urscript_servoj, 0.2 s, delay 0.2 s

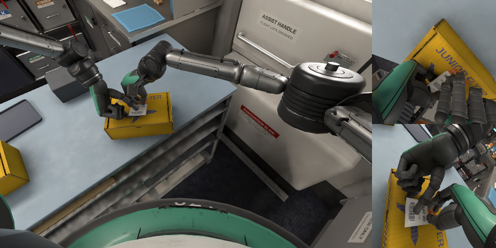R joints 71 1 -88 67 71 -47 -2, 464 191 89, 0 -2 -100, 37 93 -2, 10, tips 16 35 124, 23 59 125, 6 59 125, -10 40 66, -22 39 60. L joints -66 139 25 88 158 -58 98, 412 198 97, -11 -90 -41, 39 -42 82, 5, tips 16 -33 124, 16 -62 125, 6 -44 67, -10 -42 60, -21 -40 55. Torso joints 364. Base. Head 4 56. Camera 80 3 558, 54 4 -84, 7 -100 0
servoj([1.2321, 0.0150, -1.5417, 1.1756, 1.2348, -0.8256, -0.0265]) # right
rq_move(230) # right
set_thumb([0.016, 0.035, 0.124]) # right
set_index([0.023, 0.059, 0.125]) # right
set_middle([0.006, 0.059, 0.125]) # right
set_ring([-0.010, 0.040, 0.066]) # right
set_little([-0.022, 0.039, 0.060]) # right
servoj([-1.1583, 2.4178, 0.4304, 1.5371, 2.7599, -1.0093, 1.7023]) # left
rq_move(242) # left
set_thumb([0.016, -0.033, 0.124]) # left
set_index([0.016, -0.062, 0.125]) # left
set_middle([0.006, -0.044, 0.067]) # left
set_ring([-0.010, -0.042, 0.060]) # left
set_little([-0.021, -0.040, 0.055]) # left
set_torso([0.364])
set_base([0.000, 0.000, 0.0000])
set_head([0.0668, 0.9771])

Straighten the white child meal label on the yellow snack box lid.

servoj([1.2236, 0.0035, -1.5485, 1.1490, 1.2405, -0.8282, -0.0395]) # right
rq_move(202) # right
set_thumb([0.016, 0.033, 0.124]) # right
set_index([0.025, 0.069, 0.127]) # right
set_middle([0.006, 0.066, 0.128]) # right
set_little([-0.021, 0.039, 0.060]) # right
servoj([-1.1504, 2.4071, 0.4354, 1.5390, 2.7493, -1.0216, 1.7097]) # left
rq_move(229) # left
set_thumb([0.015, -0.031, 0.124]) # left
set_index([0.014, -0.070, 0.125]) # left
set_middle([0.007, -0.042, 0.071]) # left
set_ring([-0.010, -0.040, 0.065]) # left
set_little([-0.021, -0.040, 0.058]) # left
set_torso([0.362])
set_base([0.000, 0.000, 0.0004])
